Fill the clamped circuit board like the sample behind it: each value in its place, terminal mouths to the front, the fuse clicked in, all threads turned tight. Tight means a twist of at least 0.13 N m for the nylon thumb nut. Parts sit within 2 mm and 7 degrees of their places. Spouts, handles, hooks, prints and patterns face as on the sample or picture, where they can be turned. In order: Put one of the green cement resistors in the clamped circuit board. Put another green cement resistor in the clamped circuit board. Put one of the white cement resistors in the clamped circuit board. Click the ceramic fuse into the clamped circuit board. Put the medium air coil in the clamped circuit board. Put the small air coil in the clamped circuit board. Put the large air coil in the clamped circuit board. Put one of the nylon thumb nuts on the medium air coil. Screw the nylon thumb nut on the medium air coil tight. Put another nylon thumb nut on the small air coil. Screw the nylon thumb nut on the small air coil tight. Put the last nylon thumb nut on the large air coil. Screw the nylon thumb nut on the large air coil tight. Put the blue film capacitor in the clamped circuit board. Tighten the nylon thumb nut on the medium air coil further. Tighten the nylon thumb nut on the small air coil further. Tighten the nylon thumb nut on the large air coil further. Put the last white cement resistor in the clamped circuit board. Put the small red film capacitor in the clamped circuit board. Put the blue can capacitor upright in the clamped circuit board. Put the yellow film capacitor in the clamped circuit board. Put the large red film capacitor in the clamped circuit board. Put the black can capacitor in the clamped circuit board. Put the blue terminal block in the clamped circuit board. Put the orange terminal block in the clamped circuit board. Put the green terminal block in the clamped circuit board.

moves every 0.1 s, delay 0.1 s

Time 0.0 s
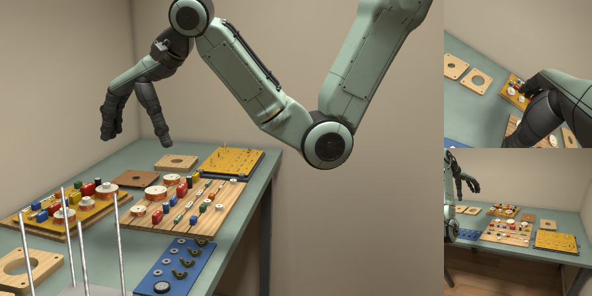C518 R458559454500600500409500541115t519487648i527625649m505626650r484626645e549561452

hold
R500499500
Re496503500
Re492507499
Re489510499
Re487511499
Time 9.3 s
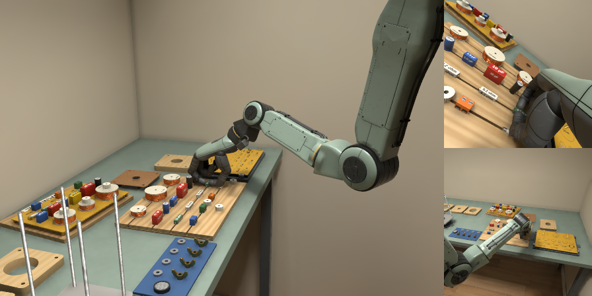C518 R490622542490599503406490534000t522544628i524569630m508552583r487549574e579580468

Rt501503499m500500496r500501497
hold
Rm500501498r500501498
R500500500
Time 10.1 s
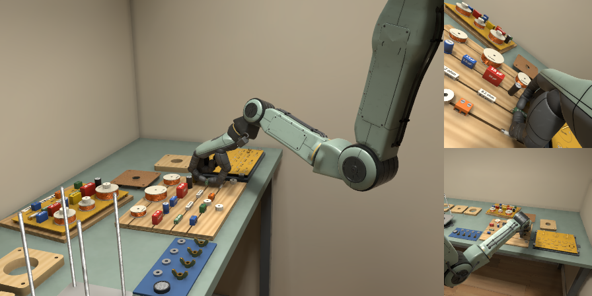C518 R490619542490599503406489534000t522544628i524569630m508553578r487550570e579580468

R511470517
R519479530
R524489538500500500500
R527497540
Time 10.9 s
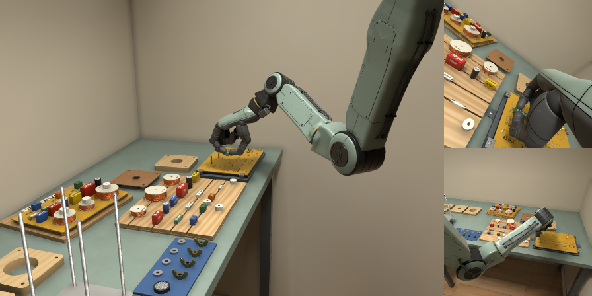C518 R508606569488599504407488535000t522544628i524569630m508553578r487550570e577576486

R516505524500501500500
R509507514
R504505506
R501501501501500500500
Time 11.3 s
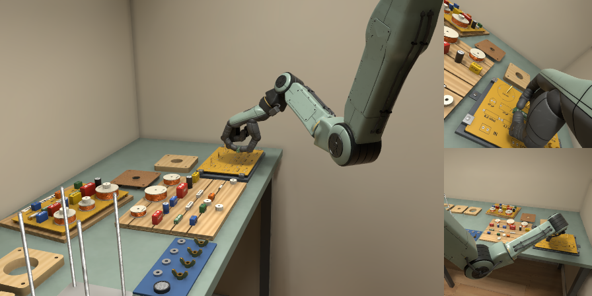C518 R514609578488599504407487536000t522544628i524569630m508553578r487550570e577574491

hold
hold
R499508500
R499517500
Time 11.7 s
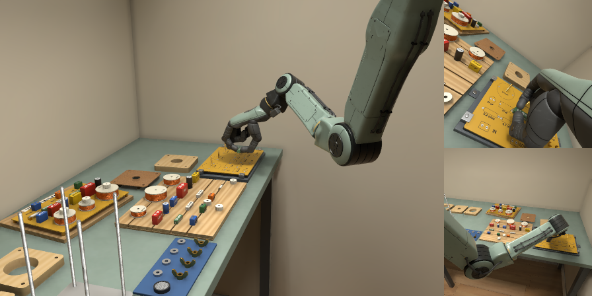C518 R514609578488599504407487535000t522544628i524569630m508553578r487550570e578575490

R499521500
R499519500501499499500
R500511500
hold
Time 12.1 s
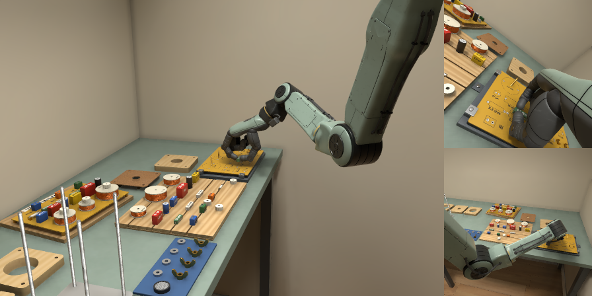C518 R514617579489599505407488535000t522544628i524569630m508553578r487550570e578575489

hold
R500500499
hold
hold
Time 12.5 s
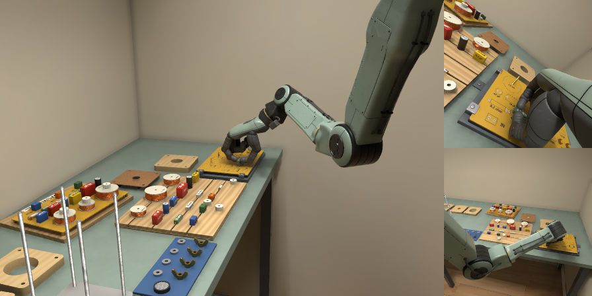C518 R514618579489599505407488535000t522544628i524569630m508553578r487550570e578575489

R500501500500501501500
R500502500499502501500
R500504500
R499504500
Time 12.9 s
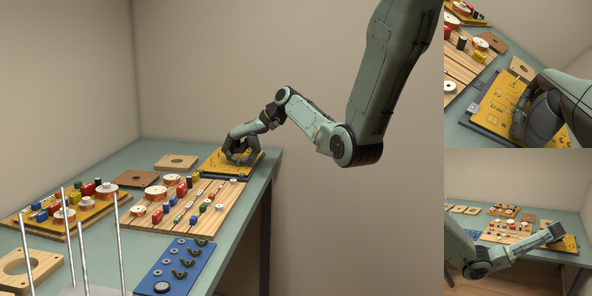C518 R514618579488599504408487536000t522544628i524569630m508553578r487550570e578575489

R500503500
R500501500
hold
hold
R500501500
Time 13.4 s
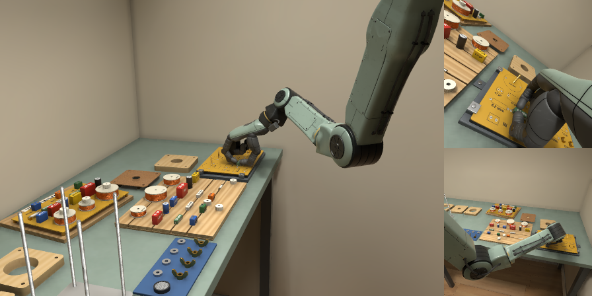C518 R514619579488599505408487536000t522544628i524569630m508553578r487550570e578575489

R500502500
hold
hold
Rt500502499r500501499
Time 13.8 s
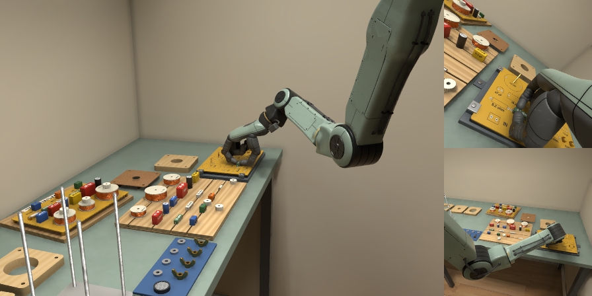C518 R514620579488599505408487536000t522544628i524569630m508553578r487550570e578575489

Rt500501500i500499500r500501500
Rt500499500i500501500r500499500
Rr500499501
Rt500499500i500501500
Rt500499500i500501500
Rt500497500i499503500
hold
Ri500502500m500499503r500500502
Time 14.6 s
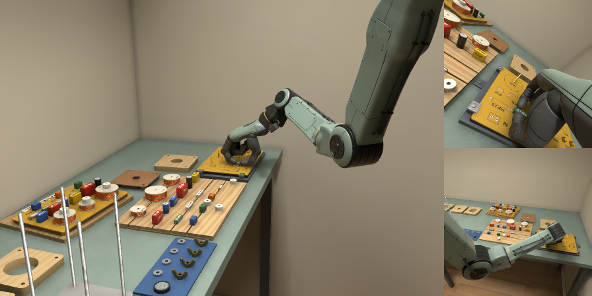C518 R514620579488599504408487536003t522541628i524573630m508553578r487550570e578575489

Rt500499500i500501500m500499507r500499505
Rm500500507r500499507
Rm500500507r500499506
Rm500499504r500500504
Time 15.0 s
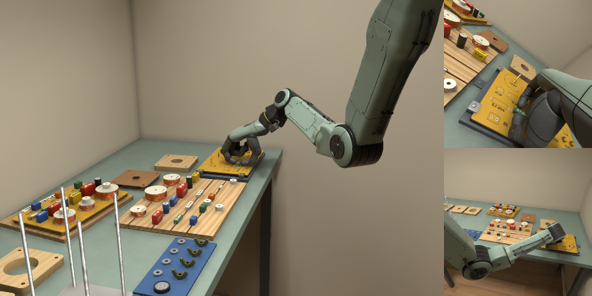C518 R514620579488599504408487536004t522540628i524574630m508552585r487549576e578575489

Rm500500503r500500502
hold
R500499500m500501501
R500492500r500500501
R499483499500499500500m500500501
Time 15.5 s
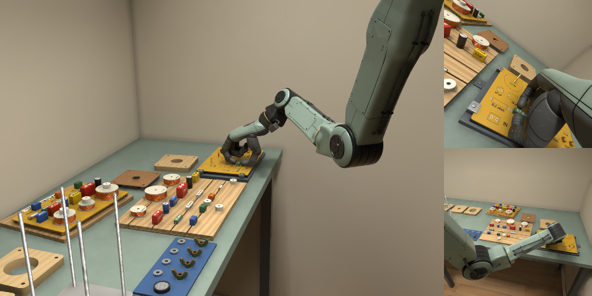C518 R514619579488599504408487536004t522540628i524574630m508552589r487549579e578575489

R497473494
R494469485500499499500
R487478471500499499500
R481490459
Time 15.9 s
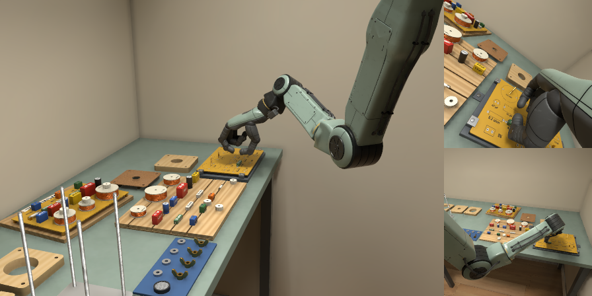C518 R511607572489599505407488535004t522540628i524574630m508552589r487549580e577576486

R478497454499499500500
R478499453499498500500
R479500454
R479501454500499499500
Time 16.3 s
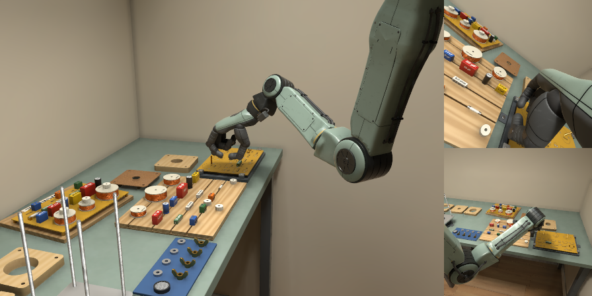C518 R501606551489599504406488533004t522540628i524574630m508552589r487549580e579579473

R478500453
R478500452499498500500
R479500453
R479500454499499500500
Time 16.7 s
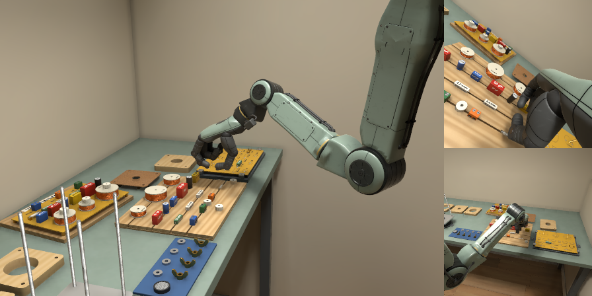C518 R493606532490599504406490532004t522540628i524574630m508552589r487549580e582581465

R479500454499499500500
R478500453
R478500453499498500500
R479500454
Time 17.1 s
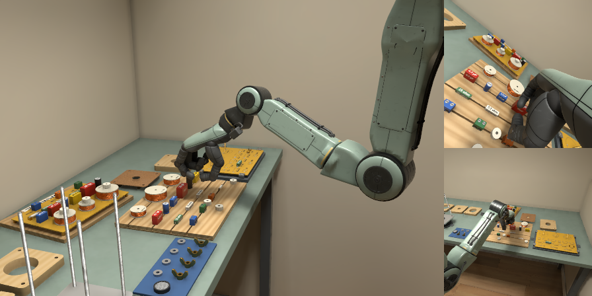C518 R483606511491600504405490531004t522540628i524574630m508552589r487549580e585581459

R481501457
R483503462499499500500
R488507474499498500500
R493510486
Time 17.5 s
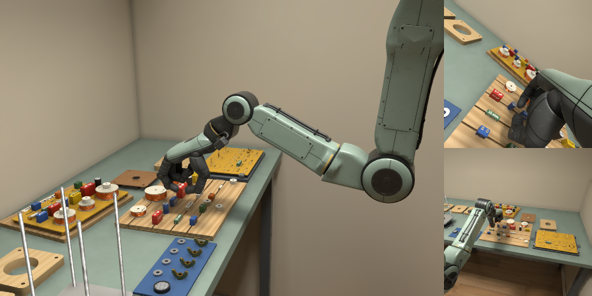C518 R475607493491600503405491529004t522540628i524574630m508552589r487549580e586581457

R497508494
hold
R501500500500500500500
hold
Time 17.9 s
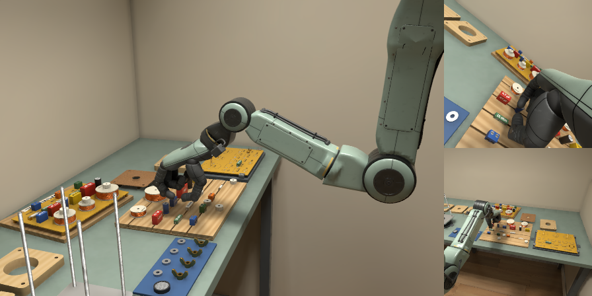C518 R474610491491600502405491529004t522540628i524574630m508552589r487549580e586581457

Rt500499500
R500505501
R501511501
R502516500
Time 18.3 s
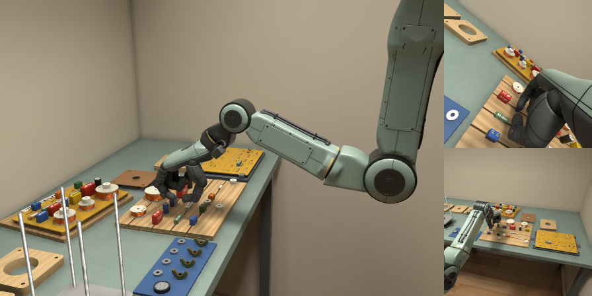C518 R474612491492600503405491529005t522539628i524574630m508552589r487549580e587581457

R501518500
R501518500
R501517500
R500512500
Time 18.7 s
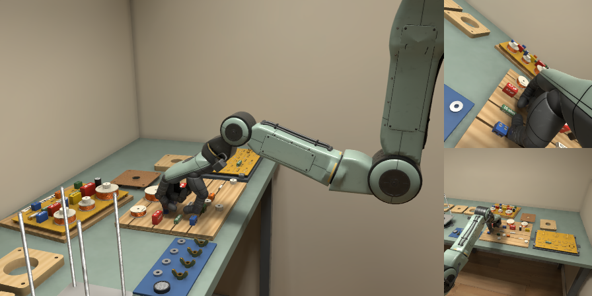C518 R475620491492600503405491529005t522539628i524574630m508552589r487549580e589581456

R500508500
hold
hold
hold
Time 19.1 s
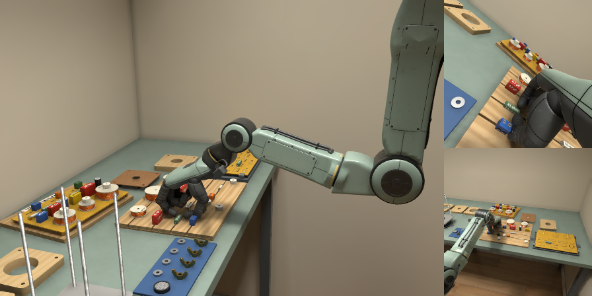C518 R475622491491600503405491529005t522539628i524574630m508552590r487549580e590581456

Rt500502500i500498500
Rt500505500i500495500
hold
Ri500495500
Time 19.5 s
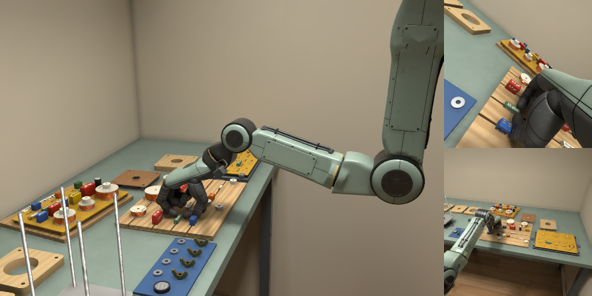C518 R475622491491600503405490529000t522543628i524570631m508552590r487549580e590581456

Rt500503500i500495500
Rt500499500i500498499m500500499r500500499
Rt501501499i501498498m500500496r500500496
hold
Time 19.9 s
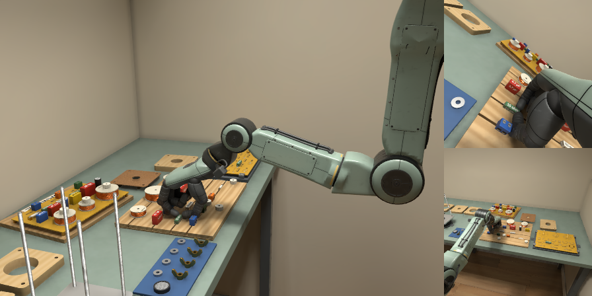C518 R475622491491600503405490529000t522542628i524568631m508552588r487549578e590581456

Rt501504498i501496498m500500496r500500496
Ri500497499m500500496r500500497
Rm500500496r500500497
Rm500500496r500500497
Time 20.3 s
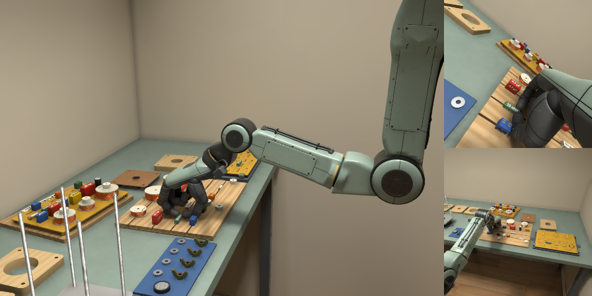C518 R475622491491600503405490529000t522543628i525568630m508552583r487549574e590581456

Rm500500496r500501497
Rr500501497
Rt500503499m500501498r500501498
hold
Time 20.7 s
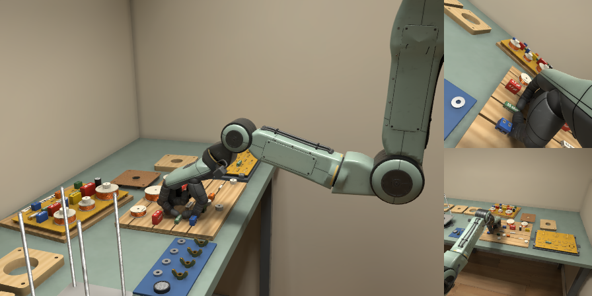C518 R475622491491600503405491529000t522543628i525568630m508553579r487550570e590581456

hold
R500493500
R500483500
R501470503
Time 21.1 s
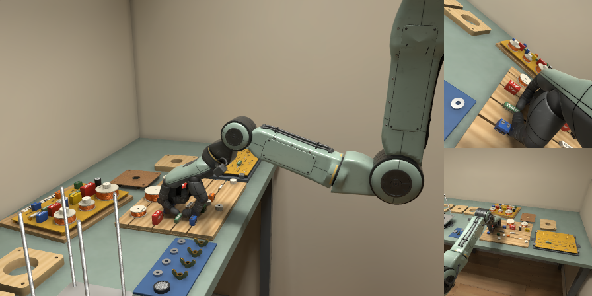C518 R475620491491600503405491529000t522543628i525568630m508553578r487550570e590581456

R504463509
R510471524500501500500
R516483539
R519492548
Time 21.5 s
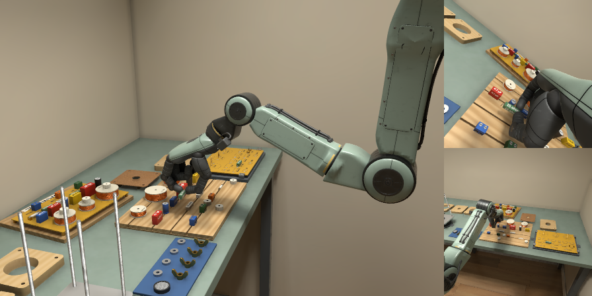C518 R478607498491600503405490529000t522543628i525568630m508553578r487550570e587581457

R520498550
R520501549501501500500
R520500549
R520500549
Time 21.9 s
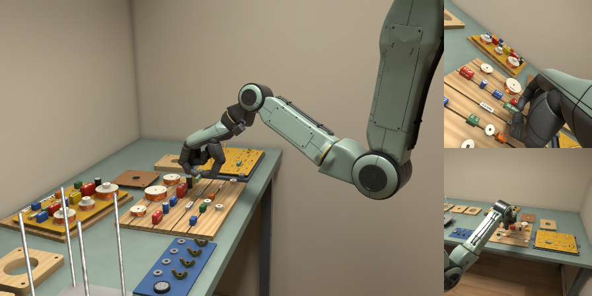C518 R487606520490599503405490530000t522543628i525568630m508553578r487550570e584581460

R520500549
R520500548500501500500
R520500549
R520499549501501500500
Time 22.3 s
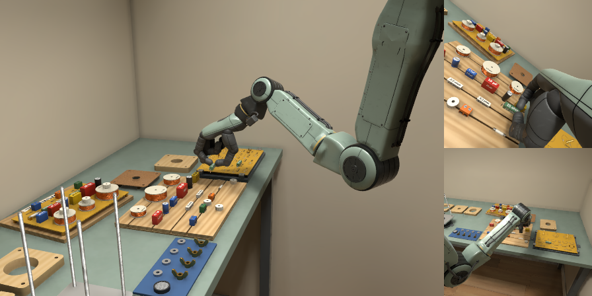C518 R497606545490599503405489530000t522543628i525568630m508553578r487550570e578579471

R520499548
R520500548
R520500549501501500500
R521500549
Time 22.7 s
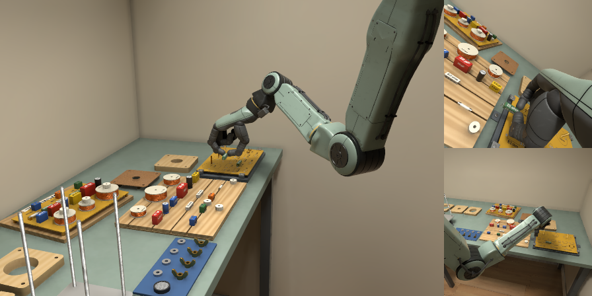C518 R505606564489599503406489531000t522543628i525568630m508553578r487550570e576577481

R521499549
R520499549501501500500
R520500549
R520500548
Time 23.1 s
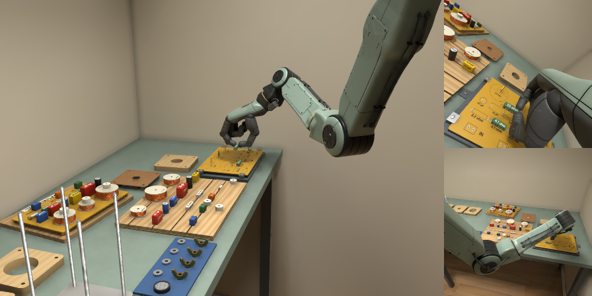C518 R515606589489599504406488532000t522543628i525568630m508553578r487550570e575570501

R519502546501501500500
R516513538
R512524527501501500500
R506525513
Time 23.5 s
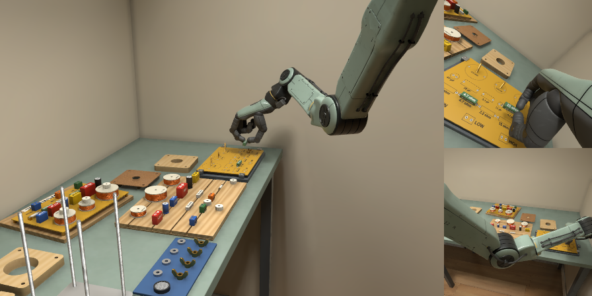C518 R522612606489599504406488532000t522543628i525568630m508553578r487550570e576562515

R501520503501501500500
R499511499
hold
hold
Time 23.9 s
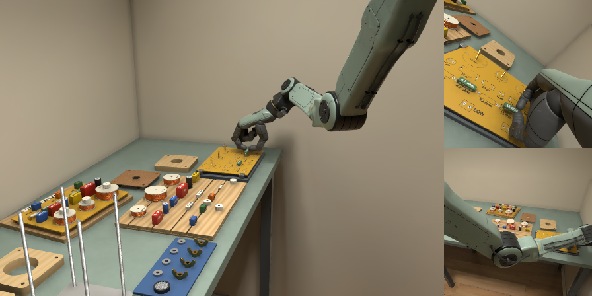C518 R523617607489599504406488533000t522543628i525568630m508553578r487550570e577561515

R498502500499502497500
R497504500498503494500
R498504500
R499504500
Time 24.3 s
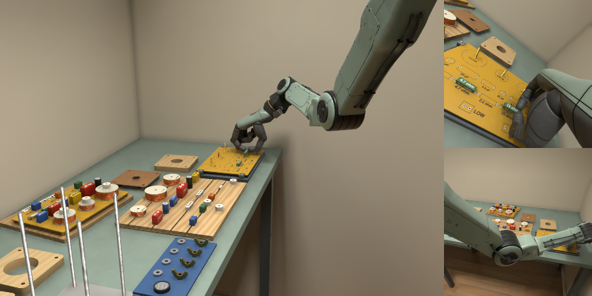C518 R522618607494600503407493536000t522543628i525568630m508553578r487550570e575561516

R500504500
hold
hold
R500500500
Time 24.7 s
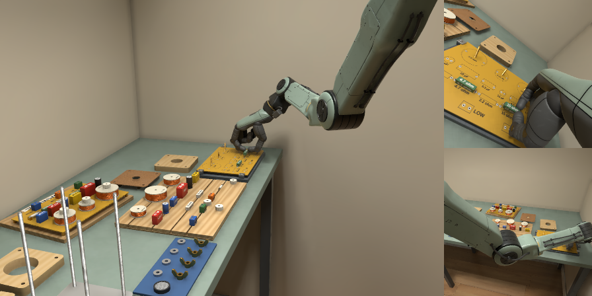C518 R522618607494600503407493536000t522543627i525568630m508553578r487550570e575561516

R500497499
R500497500499500500500
hold
hold
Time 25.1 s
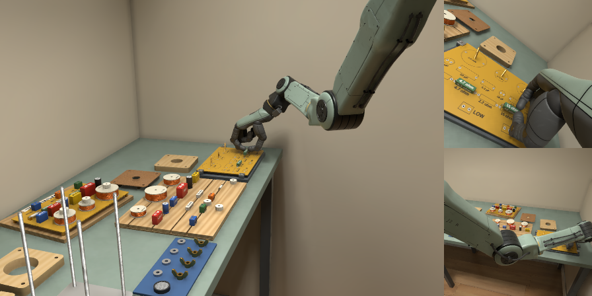C518 R522617607494600502407494536000t522543628i525568630m508553578r487550570e575560516

hold
R500500500500500499500
R500500500500500498500
R500502500
R500504500
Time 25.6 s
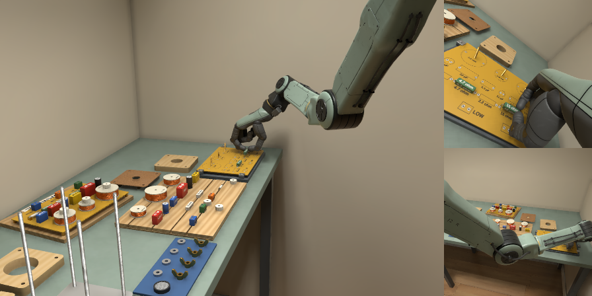C518 R522617607496600502407495536000t522543628i525568630m508553578r487550570e575560516

hold
R500501500
hold
hold
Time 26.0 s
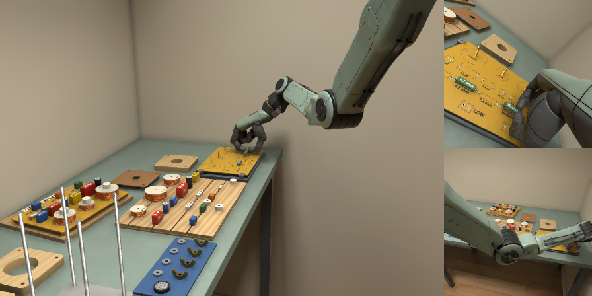C518 R522619607496600502407495536000t522543628i525568630m508553578r487550570e575560516

R500496500
R500494499
R500495499
hold
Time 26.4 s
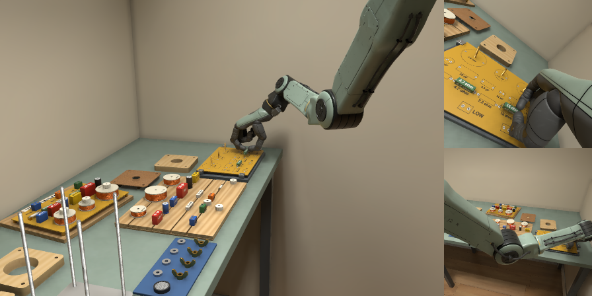C518 R522617607496600502407495536000t522543628i525568630m508553578r487550570e575560516

hold
hold
R500501500501499499500
R500502500501498499500
R500504500
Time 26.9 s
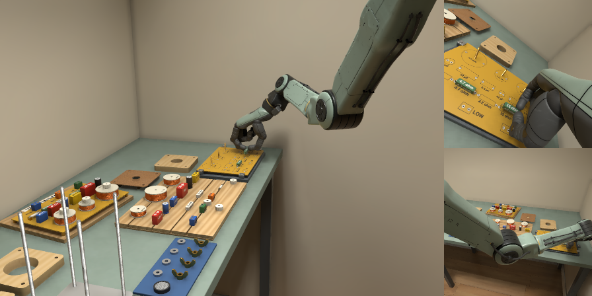C518 R522617607497600503407496535000t522543628i525568630m508553578r487550570e574560516

R500505500
hold
hold
hold
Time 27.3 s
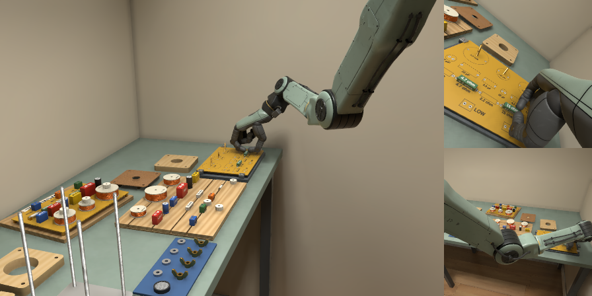C518 R522619607497600503406496534000t522543628i525568630m508553578r487550570e574560516

R500501499
R500502500
R500502500
hold
hold
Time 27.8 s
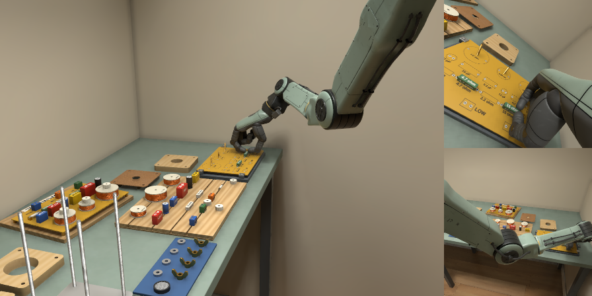C518 R522619607497600503406496534000t522543628i525568630m508553578r487550570e574560516

hold
Rt500501499i500498499
Rt499500500i500499500
Rt500499500i500501500
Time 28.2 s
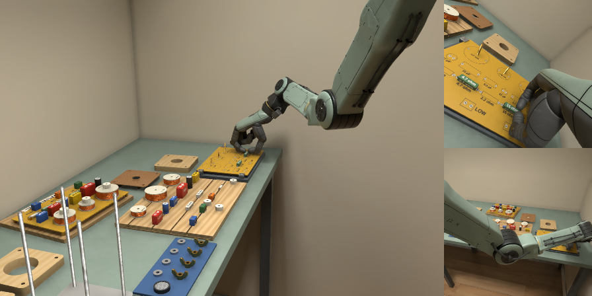C518 R522619607497600503406496534000t522543628i525568630m508553578r487550570e574560516

hold
Rt501499500i500502500
Rt500498500
Rt500496500i499503500
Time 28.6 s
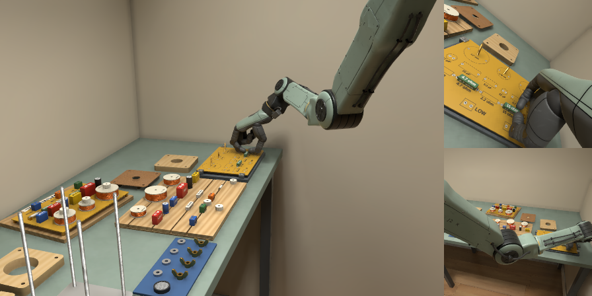C518 R522619607497600503406496534000t522542628i524569631m508553578r487550570e574560516

Rt500497500i499504500m500499503r500499502
Rm500499506r500499506
Rt500500501m500500507r500499507
Rm500500507r500499506
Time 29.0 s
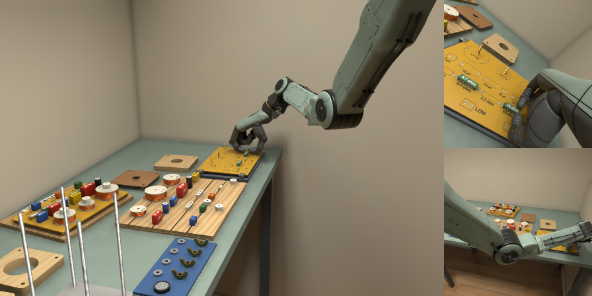C518 R522619607497600503406496534004t522539628i524573631m508552581r487549572e574560516

Rm500500503r500500504
Rm500500503
Rm500500502
Rr500500501
R500495500501500500500
